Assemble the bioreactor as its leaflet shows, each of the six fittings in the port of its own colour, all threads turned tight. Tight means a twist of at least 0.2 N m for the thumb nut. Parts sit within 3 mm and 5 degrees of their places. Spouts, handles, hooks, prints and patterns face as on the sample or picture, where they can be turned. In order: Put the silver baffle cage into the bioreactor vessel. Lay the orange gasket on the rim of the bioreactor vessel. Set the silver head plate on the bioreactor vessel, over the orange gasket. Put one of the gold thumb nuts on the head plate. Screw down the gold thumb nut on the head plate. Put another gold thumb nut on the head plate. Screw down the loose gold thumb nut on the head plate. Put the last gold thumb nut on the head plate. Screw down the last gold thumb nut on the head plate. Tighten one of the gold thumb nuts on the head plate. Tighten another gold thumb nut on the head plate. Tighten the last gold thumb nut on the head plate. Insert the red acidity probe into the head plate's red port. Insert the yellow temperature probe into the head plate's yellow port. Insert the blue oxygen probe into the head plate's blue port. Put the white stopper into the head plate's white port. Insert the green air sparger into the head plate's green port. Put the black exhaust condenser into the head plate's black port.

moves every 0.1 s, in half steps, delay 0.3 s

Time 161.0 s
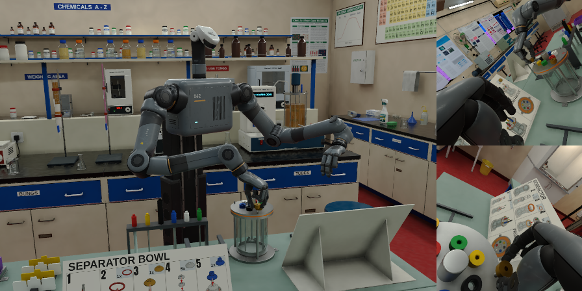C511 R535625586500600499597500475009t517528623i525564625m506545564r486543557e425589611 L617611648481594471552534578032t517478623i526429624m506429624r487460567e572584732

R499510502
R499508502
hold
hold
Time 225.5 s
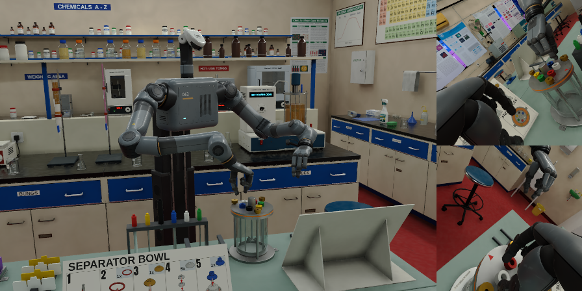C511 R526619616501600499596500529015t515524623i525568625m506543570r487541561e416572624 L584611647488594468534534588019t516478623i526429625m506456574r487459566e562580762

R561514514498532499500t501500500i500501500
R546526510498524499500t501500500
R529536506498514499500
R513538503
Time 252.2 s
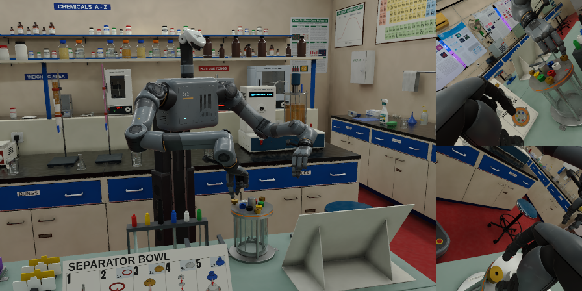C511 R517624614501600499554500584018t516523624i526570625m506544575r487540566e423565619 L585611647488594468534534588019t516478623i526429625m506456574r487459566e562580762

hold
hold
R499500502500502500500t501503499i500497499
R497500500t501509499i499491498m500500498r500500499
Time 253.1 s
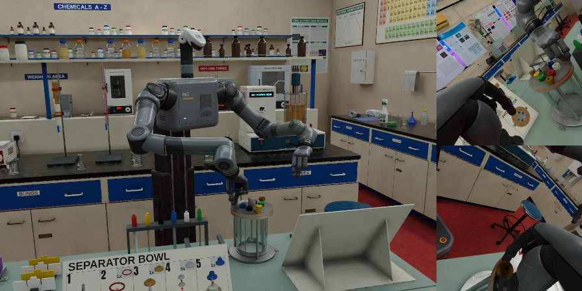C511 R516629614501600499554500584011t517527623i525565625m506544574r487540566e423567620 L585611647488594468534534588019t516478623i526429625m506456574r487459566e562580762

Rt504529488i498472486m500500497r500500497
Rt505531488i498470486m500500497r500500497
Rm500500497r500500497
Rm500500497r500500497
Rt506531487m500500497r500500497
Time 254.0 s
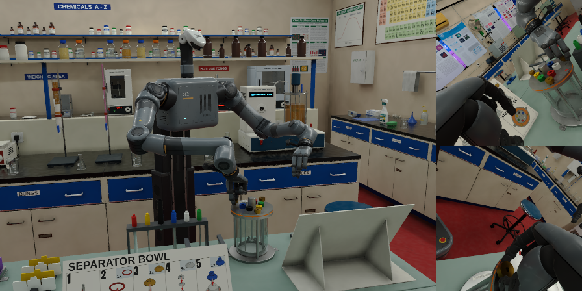C511 R516629614501600499554500584007t515530623i525563624m506544567r487540559e423567620 L584611647488594468534534588019t516478623i526429625m506456574r487459566e562580762

R500498500500538500500t509530488m500501498r500501499
R501498498500538500500e468498505
R501498498500538500500
R500498497500538500500
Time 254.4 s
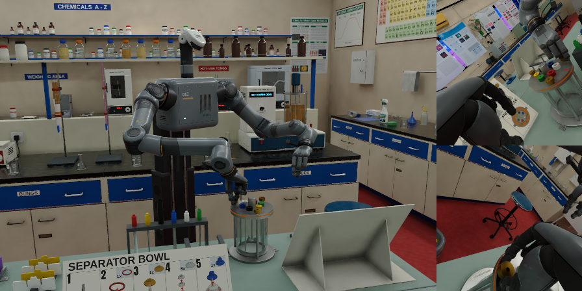C511 R516629614500600499568500573007t512530623i525563624m506544565r487541558e418568621 L584611647488594468534534588019t516478623i526429625m506456574r487459566e562580762

R500498497498536499500t512531488r500501499
R501498498498526499500
R501498498500516500500
R501498498500510500500t514531487
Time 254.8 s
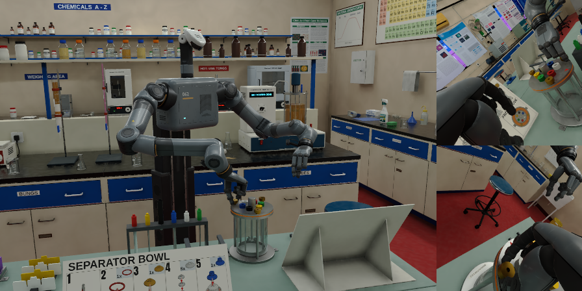C511 R516629614500600500587500548007t511530622i525562624m506545564r487542557e410568623 L585611647488594468534534588019t516478623i526429625m506456574r487459566e562579762

R501498498500510500500
R501498498498510499500
R501498498498510499500
hold
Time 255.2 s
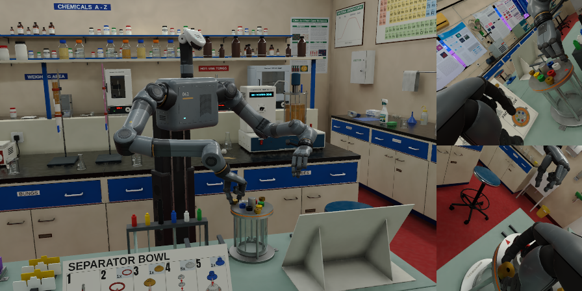C511 R516629614500600499592500538007t512530623i525562624m506545564r486543556e409569624 L584611647488594468534534588019t516478623i526429625m506456574r487459566e562579762

hold
Rt511524492i498477490
Rt504508498i499492497
Rt500499500i500501500
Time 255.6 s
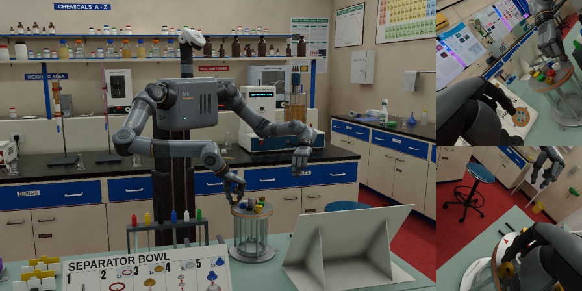C511 R516628614501600499594499534007t512530623i525562624m506545564r486543556e408570624 L584611647488594468534534588019t516478623i526429625m506456574r487459566e562579762

Rt500499500i500501500
R498498499t500499500i500501500
Rt500499500i500502500
R497500500500500503500t500497500i500503500
hold
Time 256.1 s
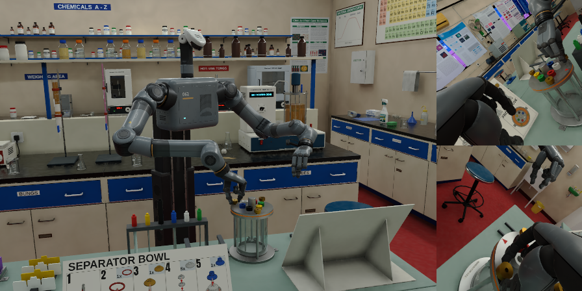C511 R516628614501600499594499533011t511527623i525565625m506545564r486543556e408569624 L585611647488594468534534588019t516478623i526429625m506456574r487459566e562579762

R500500500500500500500
R502500501t502498500m500499502r500499502
Rt503499500m500500506r500498506
R499500502500494500500t504500500m500500506r500497507
R499500502500486500500m500500506r500498506
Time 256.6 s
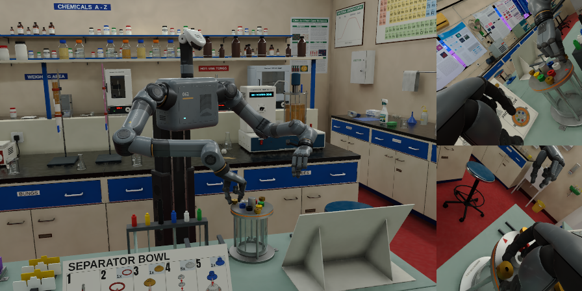C511 R516628614500600499594500533015t511525623i525568625m506545564r486543556e408569624 L585611647488594468534534588019t516478623i526429625m506456574r487459566e562579762

R500500500500478500500t502500500m500500505r500500504
R502500501500472500500m500499504r500500503
R502500501500466500500m500500503
R500500500500464500500
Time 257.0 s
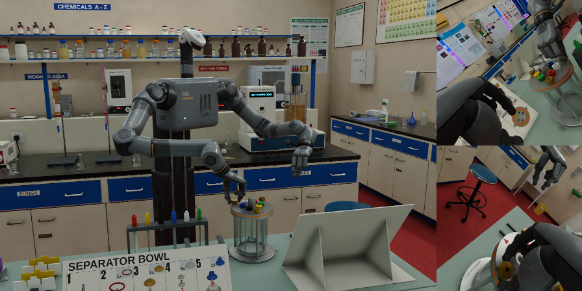C511 R516628614500600499593500538015t515524623i525568625m506544570r487540563e409569624 L584611647488594468534534588019t516478623i526429625m506456574r487459566e562579762

R500500500502464501500m500500501
R500500500502466501500
R502500501500466500500
R502500501500464500500
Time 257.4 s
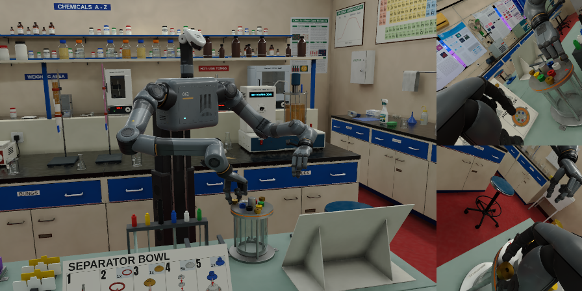C511 R516628614501600499581500558015t516524623i525568625m506544574r487540566e413567621 L585611647488594468534534588019t516478623i526429625m506456574r487459566e562579762

R502500501500464500500
R500500500500466500500
R500500500500468500500
R500498500499470502500
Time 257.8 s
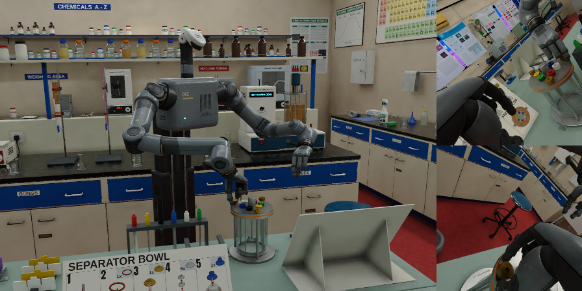C511 R516628614501600499560500580015t516524623i525568625m506544575r487540566e422566620 L584611647488594468534534588019t516478623i526429625m506456574r487459566e562579762

R502500501499476502500
R500500500500484500500
R500500500500492500500
hold
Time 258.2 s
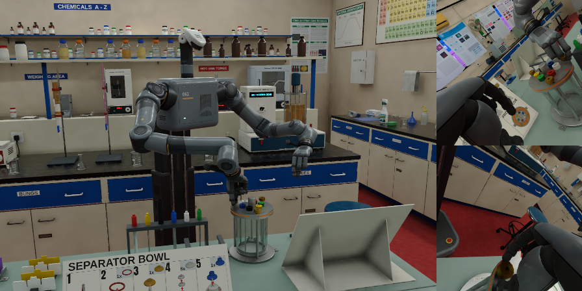C511 R516628615501600499540501592015t516524623i525568625m506544575r487540566e428565619 L585611647488594468534534588019t516478623i526429625m506456574r487459566e562579762

hold
hold
Rt501503500i500496500
hold
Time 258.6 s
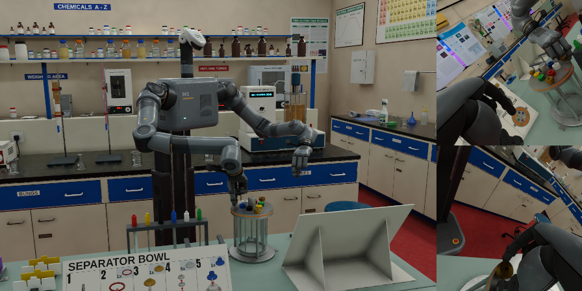C511 R516629615501600499535501594015t516524623i525568625m506544575r487540566e429565619 L585611647488594468534534588019t516478623i526429625m506456574r487459566e562579762

Rt501503500i500496500
Rt500503501i500501500
Rt500499501i500499500
Rt501511497i499487496m500500498r500501499
Rt502523492i498476491m500500497r500500497
Rt504531487i498469485m500500497
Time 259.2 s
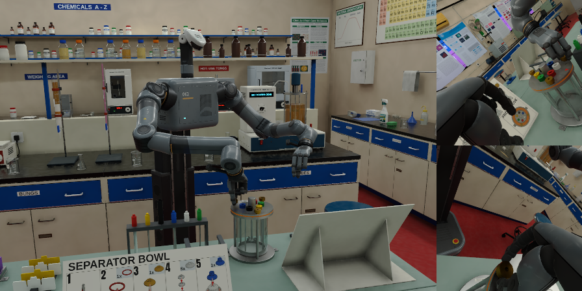C511 R516628615501600499535501594011t517527624i525566625m506544575r487540566e429565619 L585611647488594468534534588019t516478623i526429625m506456574r487459566e562579762

Rt504529488m500500497r500500497
Rt505530488i498469485m500500497r500500497
Rm500500497r500500497
Rm500500497r500500497
hold
R500498500500504500500m500500497r500501497
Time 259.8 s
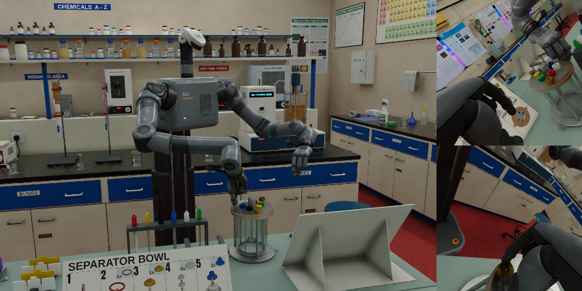C511 R516629615501600499536501593007t515530623i525563624m506544570r487540562e429565619 L584611647488594468534534588019t516478623i526429625m506456574r487459566e562579762

R500500500500512500500
R500500500500520500500m500500497
R500498500500522500500r500501499
R500498500500526500500
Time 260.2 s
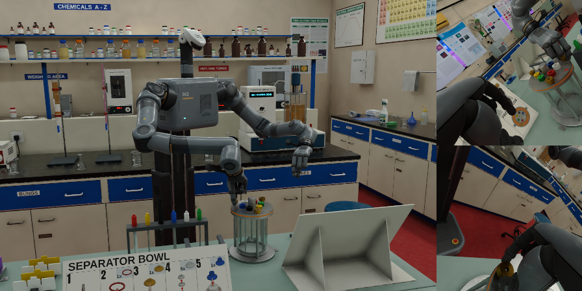C511 R516629615500600499538500592007t515529623i525563624m506544566r487541558e428565619 L585611647488594468534534588019t516478623i526429625m506456574r487459566e562579762

R501498498500532500500t509530488m500501499r500501499e470498499
R501498498500536500500
R501498498500536500500
R501498498500538500500
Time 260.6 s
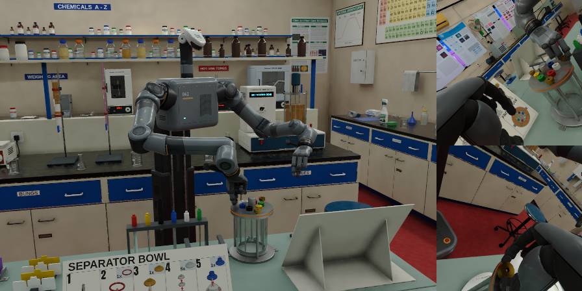C511 R516629615500600499554500584007t512530623i525562624m506544564r487542557e422566619 L584611647488594468534534588019t516478623i526429625m506456574r487459566e562580762

R501498496498538499500t514530488r500501500
R501498496498532499500
R501498496498522499500
R501498496500514500500
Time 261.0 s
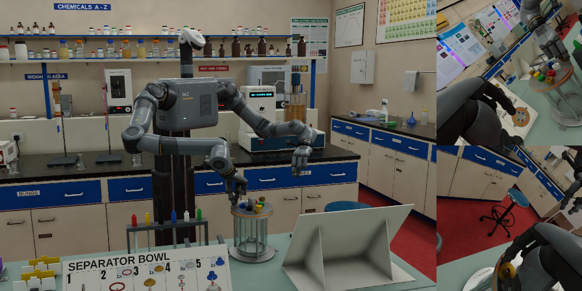C511 R516629615500600500575500566006t509530622i525561624m506545564r486542556e415567621 L584611647488594468534534588019t516478623i526429625m506456574r487459566e562580762

R500500500500496500500t517531487
hold
R501500498500498500500
hold
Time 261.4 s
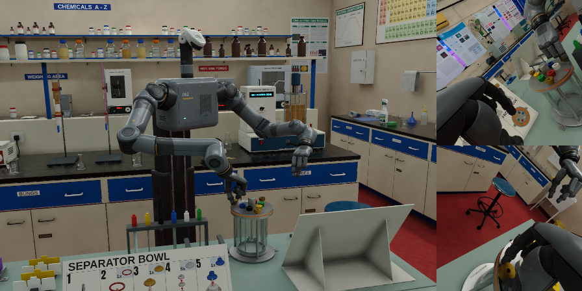C511 R516629615500600500582500557006t509530622i525561624m506545564r486543556e413567621 L584611647488594468534534588019t516478623i526429625m506456574r487459566e562580762

R500500500t518531487i498471485
Rt511521494i498480492
Rt503505499i500495498
R500498500t500499500i500501500
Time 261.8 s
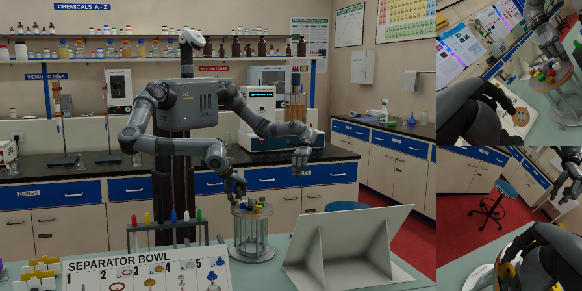C511 R516629615500600500580500559007t510530622i525561624m506545564r486543556e414567621 L584611647488594468534534588019t516478623i526429625m506456574r487459566e562580762

Rt500499500i500501500
Rt501499500i500502500
Rt501498500i500502500
Rt501497500i500503500
Rt501497500i500503500
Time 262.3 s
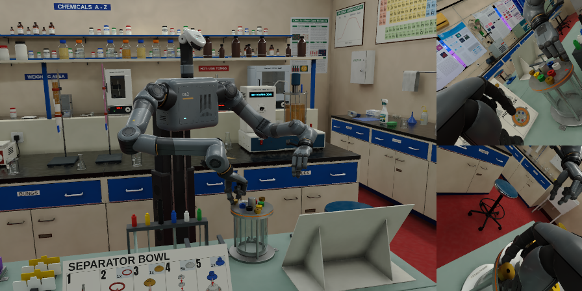C511 R516628615500600500581500559011t509527623i525564624m506545564r486543556e414567621 L585611647488594468534534588019t516478623i526429625m506456574r487459566e562580762

Rt502497500i500502500m500499502r500499502
Rt504499500m500500506r500498506
Rt505500501m500500506r500497506
R500494500t504501501m500500506r500498506
